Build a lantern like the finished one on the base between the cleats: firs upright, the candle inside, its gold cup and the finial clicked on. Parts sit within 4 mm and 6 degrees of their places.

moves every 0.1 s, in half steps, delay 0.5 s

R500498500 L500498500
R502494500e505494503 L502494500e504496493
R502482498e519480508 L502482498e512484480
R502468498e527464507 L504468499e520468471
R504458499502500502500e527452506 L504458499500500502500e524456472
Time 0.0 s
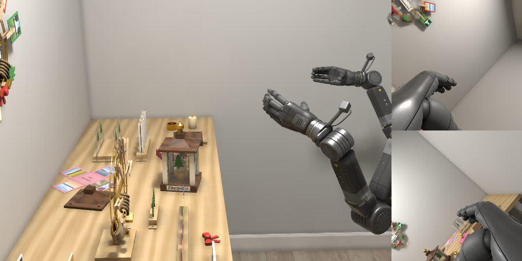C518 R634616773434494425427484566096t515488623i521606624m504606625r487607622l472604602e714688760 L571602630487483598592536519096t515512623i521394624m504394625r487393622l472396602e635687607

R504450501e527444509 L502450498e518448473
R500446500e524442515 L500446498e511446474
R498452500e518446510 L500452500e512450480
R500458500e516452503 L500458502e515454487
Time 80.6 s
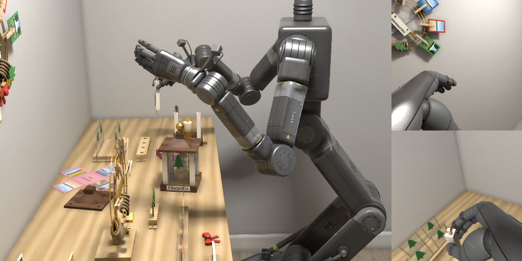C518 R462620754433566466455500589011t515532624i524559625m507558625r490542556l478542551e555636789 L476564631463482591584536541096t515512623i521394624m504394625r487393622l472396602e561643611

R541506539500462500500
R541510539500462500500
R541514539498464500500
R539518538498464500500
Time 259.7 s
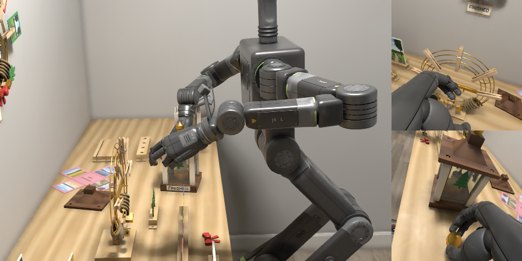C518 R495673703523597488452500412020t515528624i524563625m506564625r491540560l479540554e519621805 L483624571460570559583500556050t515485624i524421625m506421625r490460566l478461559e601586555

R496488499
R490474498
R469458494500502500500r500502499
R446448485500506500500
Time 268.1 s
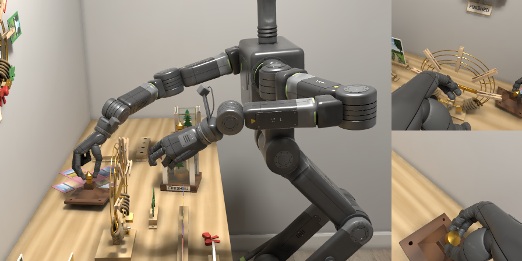C518 R416662634505598478404498471018t518529624i525563625m506561625r490543556l478542551e476609720 L482624571460570559583500556050t515485624i524421625m506421625r490460566l478461559e601586555

R551458594502494498500e510476602
R551462594e518480602
R552462596500496500500e525480599
R552464598500494498500
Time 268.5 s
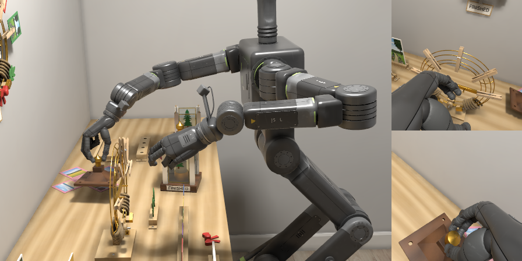C518 R422652647505598479405498469018t518529624i525563625m506561625r490543556l478542551e473606737 L482624571460570559583500556050t515485624i524421625m506421625r490460566l478461559e601586555

R552466598502494498500t501522493m499489495
R552470598
R550470598500496500500
R550470598500494500500
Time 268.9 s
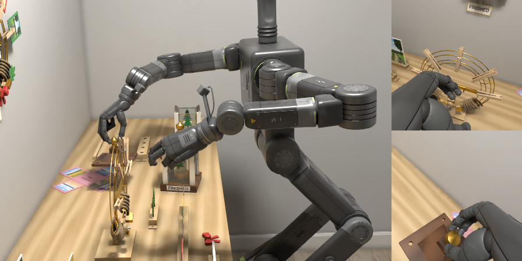C518 R433644667505598480406498467018t518529624i525563625m506561625r490543556l478542551e475601760 L483625571460570559583500556050t515485624i524421625m506421625r490460566l478461559e601586555

R552472598502494498500e571474584
R552474598502494498500e583472586
R552474598
R551476600500496498500
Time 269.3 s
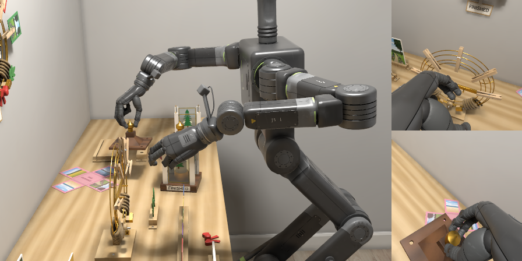C518 R444637688505598480407498464018t519529624i525563625m505561624r490543556l478542551e484598781 L483624571460570559583500556050t515485624i524421625m506421625r490460566l478461559e601586555

R551476600502494500500
R549480600
R550482598500496498500
R550484598500494498500
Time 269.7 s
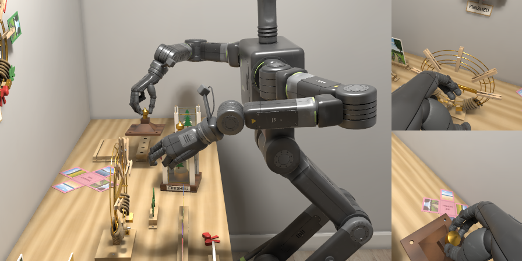C518 R455632709506598481408498460018t519529624i525563625m505561624r490543556l478542551e500593800 L483624571460570559583500556050t515485624i524421625m506421625r490460566l478461559e601586555

R550484598
R550486598502496500500
R549490600502496500500e627490497
R548496597502494498500e620496491
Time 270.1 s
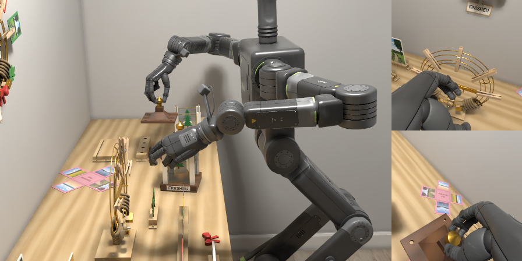C518 R467627731506598483409498458018t519529624i525563625m505561624r490543556l478542551e524590815 L483624572460570559583500556050t515485624i524421625m506421625r490460566l478461559e601586555

R547500593e600498481
R539508581500496500500e584502480
R532516564500496500500
R518518540
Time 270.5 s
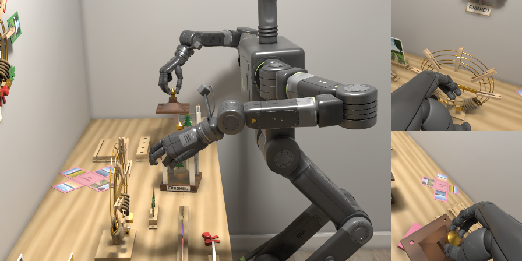C518 R478624752506598483411498454018t519529624i525563625m505561624r490543556l478542551e554585820 L483624572460570559583500556050t515485624i524421625m506421625r490460566l478461559e601586555

R508522522502498498500
R500514508
Rt499522493i497489497m501489495
hold
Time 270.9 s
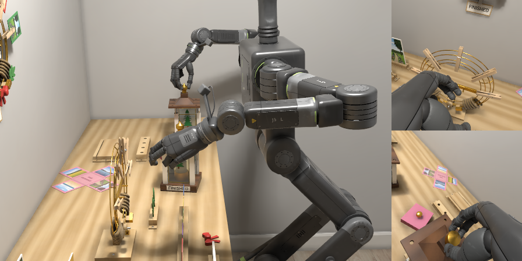C518 R488625771506598483412497452018t519529624i525563625m505561624r490543556l478542551e576585817 L483624572460570559583500556050t515485624i524421625m506421625r490460566l478461559e600586554

hold
hold
hold
R496500497
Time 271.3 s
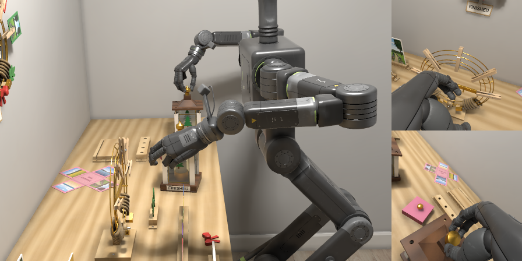C518 R490629775506599484413498451018t519529624i525563625m505561624r490543556l478542551e581585815 L483624572460570559583500556050t515485624i524421625m506421625r490460566l478461559e600586554

hold
hold
hold
hold
R496502499
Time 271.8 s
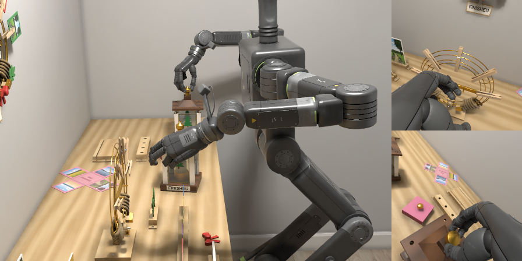C518 R490629775507599485413498451018t519529624i525563626m505561624r490543556l478542551e581585815 L483624572460570559583500556050t515485624i524421625m506421625r490460566l478461559e600586554

R494506499498500498500
R494506499
R496506499
R498506500
R498506500
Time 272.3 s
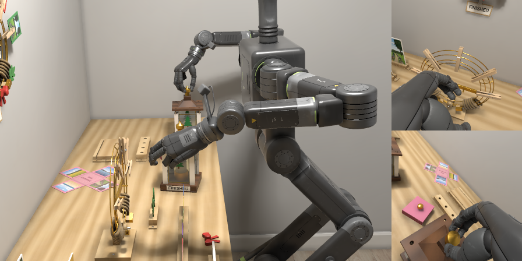C518 R490629775506599485413498451018t519529624i525563626m505561624r490543556l478542551e581585815 L483624572460570559583500556050t515485624i524421625m506421625r490460566l478461559e600586554

R498506500
R498506500
R498504500
hold
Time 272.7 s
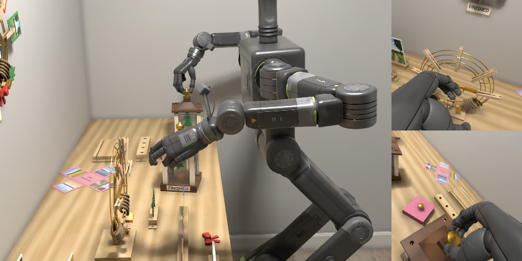C518 R490631775508598484413499451018t519529624i525563626m505561624r490543556l478542551e580585816 L483624572460570559583500556050t515485624i524421625m506421625r490460566l478461559e600586554

Rm500488494
hold
Rt499517495i498492498m500491496
Rt500506499i499497499m500497499
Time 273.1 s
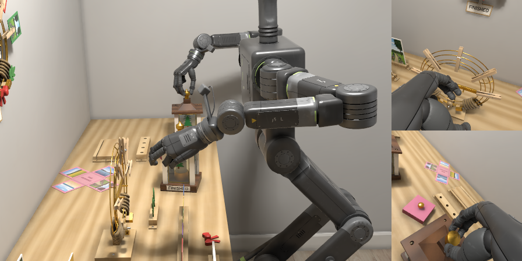C518 R490632774507598484413498451018t519529624i525563626m505561624r490543556l478542551e580585816 L483624572460570559583500556050t515485624i524421625m506421625r490460566l478461559e600586554

Rt500499500i500501500m500501500
Rt500499500i500501500m500501500
Rt500498500i500502500m500502500
Rt500498500i500502500m500502500
Rt499495499i500507499m501506500r500499501l500499501
Rt498492499i499509499m501511500r500499502
Rt497494500m501509501r500498506l501498505
R498500500i499503500r500499504l501499504
Rt498500500r500497504
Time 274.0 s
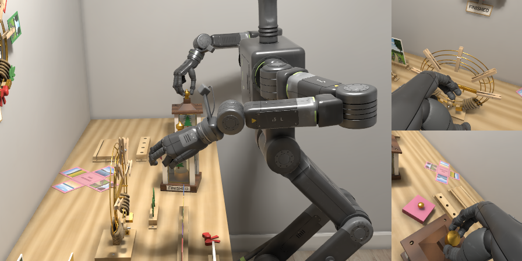C518 R490632774507598484413499451023t519526625i525566626m505563624r490543556l478542551e580585816 L483624572460570559583500556050t515485624i524421625m506421625r490460566l478461559e600586554

Rr500498503l501499503
Rr500499503
hold
Rr500500502l500500502
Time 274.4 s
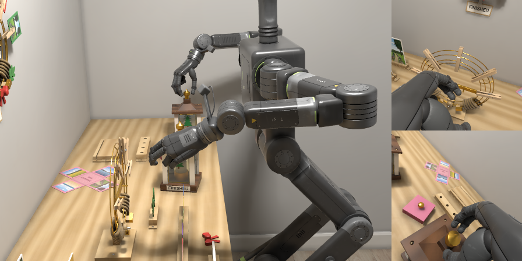C518 R490633774507598484413499451040t517519624i524575625m506573625r490541560l478540554e580585816 L483624572460570559583500556050t515485624i524421625m506421625r490460566l478461559e600586554

R498498500r500501501
R498486500r500501501
R498472500t500499500i500501500m500502500r500501501
R501452496498500498500
R502436488495500497500t500497500i500503500m500503500
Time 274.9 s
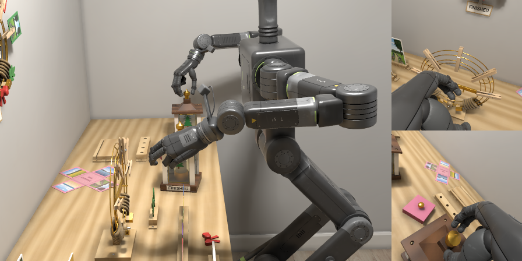C518 R490633774507598484413499451040t516519624i524574625m506574625r490539564l479539557e580585816 L483624572460570559583500556050t515485624i524421625m506421625r490460566l478461559e600586554

R509432473487500493500t500494500i500505500m500505500
R517432456480500488500t500497500i500502500m500502500
R524436444473500482500t500493500i500506500m500506500
R527444438469500482500t500498500i500502500m500502500e487510504
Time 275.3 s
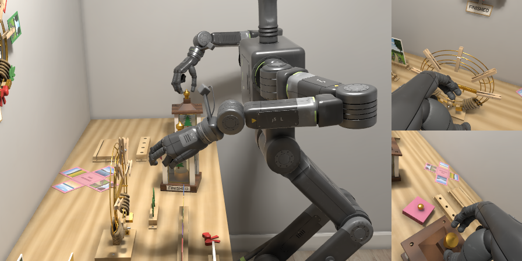C518 R490628774508598484413499451041t515519624i524575625m506575625r490540566l479539559e580585816 L483624572460570559583500556050t515485624i524421625m506421625r490460566l478461559e600586554

R529452435469500482500t500493500i500507500m500507500
R529462435469498482500t500498500i500502500m500502500
R524478440471498482500t500494500i500507500m500506500
R520494451476500485500t500490500i500510500m500510500
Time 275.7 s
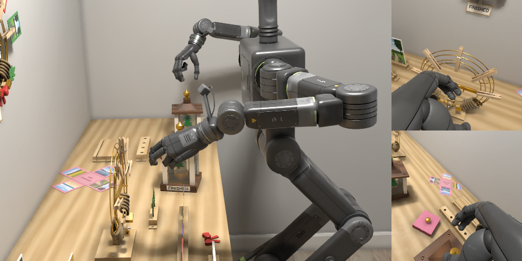C518 R493614767514595473413499451049t515515624i524579625m506579626r490540566l479539559e579585816 L483624572460570559583500556050t515485624i524421625m506421625r490460566l478461559e600586554

R513510468484500491500
R505518485491500496500
R501514494
hold
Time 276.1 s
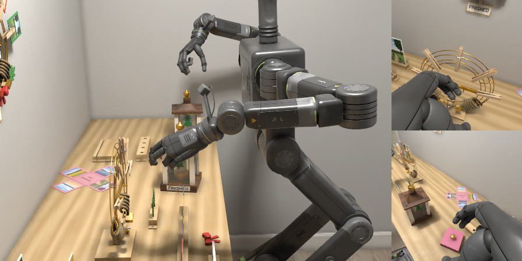C518 R501604752526584453413500451060t515509624i524584625m506584626r490540566l479539559e576586817 L483624572460570559583500556050t515485624i524421625m506421625r490460566l478461559e600586554

hold
hold
hold
hold
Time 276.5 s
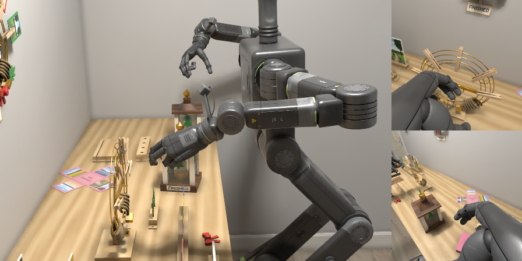C518 R504606745531577444413500451079t515500624i524594625m506594626r490540566l479539559e577586817 L483624572460570559583500556050t515485624i524421625m506421625r490460566l478461559e600586554

R496500501
hold
hold
hold
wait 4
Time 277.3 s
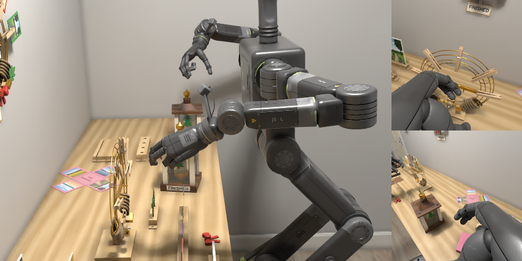C518 R504606745531577444413500451079t515500624i524594625m506594626r490540566l479539559e578586817 L483624572460570559583500556050t515485624i524421625m506421625r490460566l478461559e600586554

hold
hold
hold
hold
